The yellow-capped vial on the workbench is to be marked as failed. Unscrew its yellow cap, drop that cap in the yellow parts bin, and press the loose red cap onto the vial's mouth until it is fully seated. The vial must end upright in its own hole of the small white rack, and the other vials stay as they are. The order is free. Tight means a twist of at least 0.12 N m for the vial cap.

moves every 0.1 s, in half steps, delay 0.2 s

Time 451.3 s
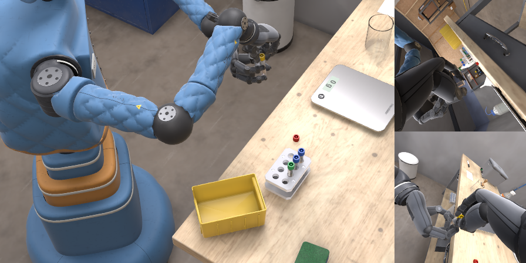C551 R522815565500600500579500562006t516536623i524556624m506560623r486543556e467780481 L525831566592500462538500592000t519466621i525435622m506466591r486433618e444820667

L502498499r501506501
hold
Lm500499500
L498496501m500498501r500502498
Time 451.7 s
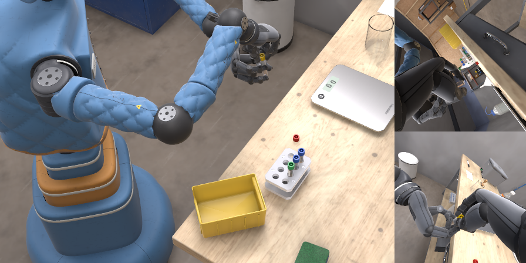C551 R522815565500600500579500561006t516536623i524556624m506560623r486543556e467780481 L526831565592500462538500592000t519466621i525435622m506466591r486436620e445820666

Lm500498502r500499498
Lt500499502i499506500m500498503r500501500
Lt503484497i499512496m500499504r500501501
Lt504478492i499506500r501506501
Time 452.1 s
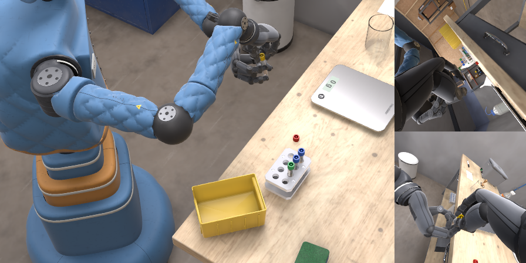C551 R522815565500600500579500562006t516536623i524556624m506560623r486543556e467780481 L526831565592500462538500592000t519466621i525434623m506465591r486435619e445819666

Lt505476489i499512495r501512495
Lt505474486i499512495m500499503
Lt505474485i499514495m500499503r501510495
Li499513495
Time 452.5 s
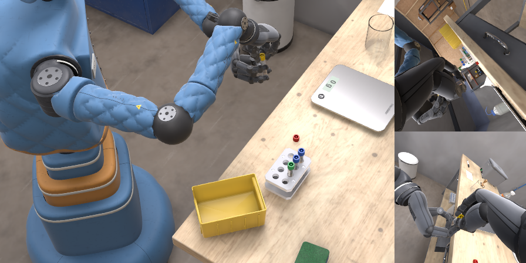C551 R522815565500600500579500562006t516536623i524556624m506560623r486543556e467780481 L526831565592500462538500592000t521458620i525437623m506467591r486438620e445820666

Lm500497505
Li499515494m500495506
Lt503479488m500494508
hold
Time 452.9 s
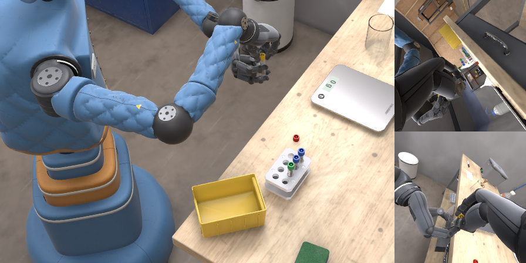C551 R522815565500600500579500561006t516536623i524557624m506560624r486543556e467780481 L526831565592500462538500592000t523454619i525436623m506468590r486438620e445820666

hold
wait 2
Rt504527488i499488495
hold
hold
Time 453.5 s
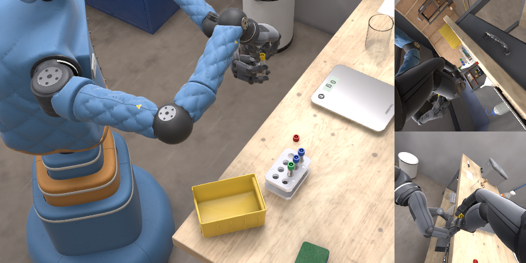C551 R522815565500600500579500561006t516536623i524557624m506560624r486543556e467780482 L526831565592499462538500592000t523454619i525435623m506467590r486437620e445820666

hold
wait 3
Lm500496508
Lm500493509
hold
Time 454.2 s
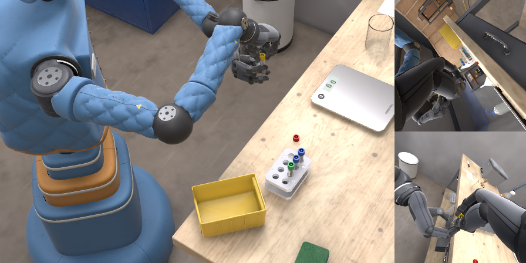C551 R522815565500600500579500562006t517536623i524557624m506560624r486543556e467780482 L526831565592499462538500592000t523454619i525435623m506467590r486437620e445820666

Lm500493509
hold
hold
hold
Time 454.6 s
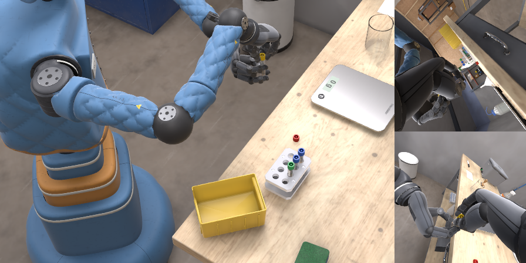C551 R522815565500600500579500562006t517536623i524557624m506560624r486543556e467780482 L526831565592499462538500592000t523453618i525435623m506467590r486437620e445820666

hold
hold
R493496499499494498500 L502498504
R491496496499486498500 L503498505
R488498495500476500500 L506498506499498503500
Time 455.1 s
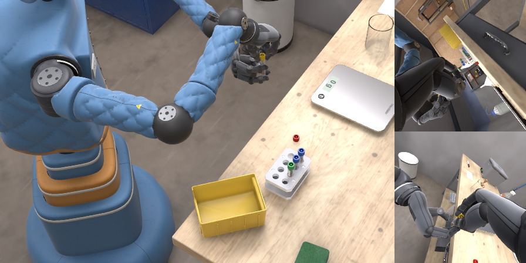C551 R522815565500600500579500562006t517536623i524557624m506560624r486543556e467780481 L526831565592499462538500592000t523453619i525435623m506467590r486437620e445820666

R488498495500470500500 L507498508
R488498495500466500500 L507498508
R488498495501468502500 L508498507m500497507
R489498497501480502500t501525489m500479488 Lm500495508
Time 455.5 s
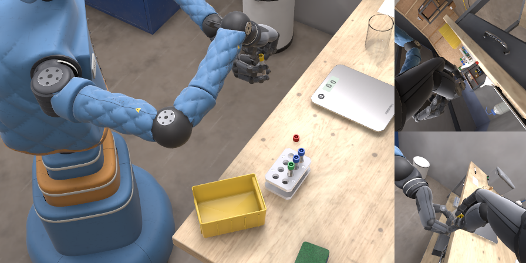C551 R521815564501600500563499577005t518537623i524557624m506561624r486543556e466782480 L526830565592499462538500592000t522453619i525435623m506466590r486436620e445820666

L507500508m500493509
Lm500493509
hold
R491498500498498501500
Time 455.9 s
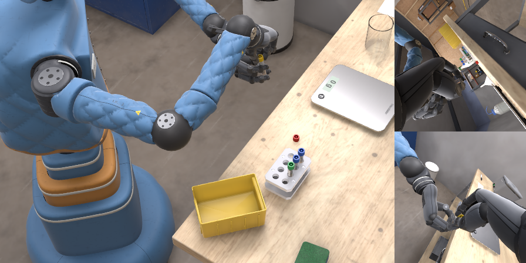C551 R521815563501600501557499582005t519537623i524557624m506560624r486543556e466783479 L527830565592499462538500592000t522453618i525435623m506467589r486436620e445819666

R490498499498488501500 L509500509
R486498496498476501500e502500504
R486498496499462503500t499525489m500480489 L510500510
R486498496499450503500
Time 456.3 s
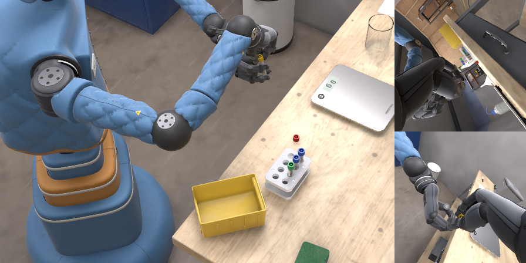C551 R521815563502600500552499586005t519537623i524557624m506561624r486543556e466784479 L527830565592499462538500592000t521453619i525434623m506466589r486435620e445819666

R488500495497436504500 L510500510
R490498494497430504500 L510500510
R490498499499452503500
Lm500498506
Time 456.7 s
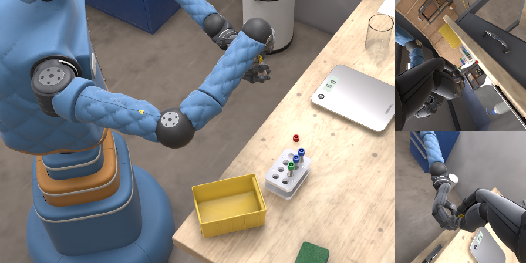C551 R520815562501600500508500600005t518537623i524556624m506561623r486543556e469786485 L527830566592499462538500592000t521451618i525433624m506466589r486434620e445819666

R490496499i500490496 Lm500497507
Lm500496508
R493496499498498501500 Lm500494509
R496498500498496501500 L505500509
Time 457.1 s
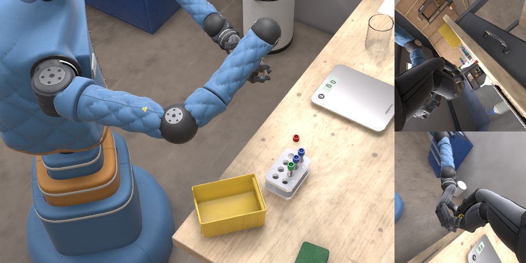C551 R520815562501600500501500600005t518537623i524555624m506561623r486543556e470786486 L527830566592499462538500592000t521451618i525432624m506466590r486434620e445819666

R498496501498492501500 L502500508m500493509
R502496499498490501500 L499500507
R504496500500490500500 L497500506
R507496501500490500500 L495500503
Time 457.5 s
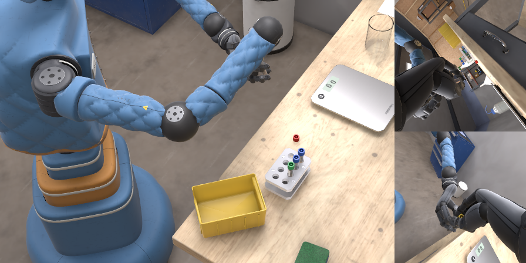C551 R520815562501600500497500600005t518537623i524555624m506561623r486543556e470786488 L527830566593499462538500593000t522451617i525432624m506466590r486434621e445819667

R509496500500490500500t499525489m500479488 L492500502
R508496498500490500500 L489498501
R506496499500492500500 L489498501
R508494498500494500500 L489498501
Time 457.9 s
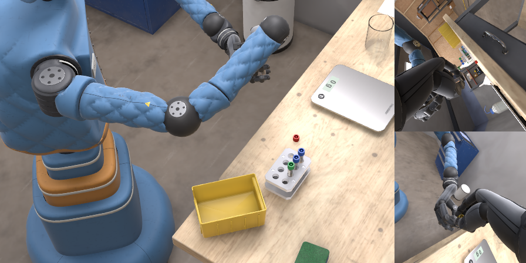C551 R522815562500600500489500599005t518537623i524555624m506561623r486543556e471786491 L527830566593501463537500593000t523449617i525433624m506466590r486434621e445819667

R508496498499496498500 L489498501
L489500501
hold
R501496497
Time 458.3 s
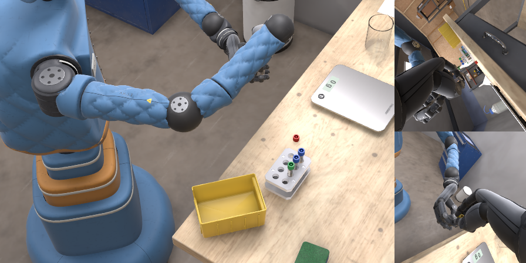C551 R523815563500600500485500599005t517537623i524555623m506561624r486543556e473786494 L526831566593501463537500593000t523449617i525435623m506466590r486433622e444819667

hold
R501494497
R501490497
R501486497
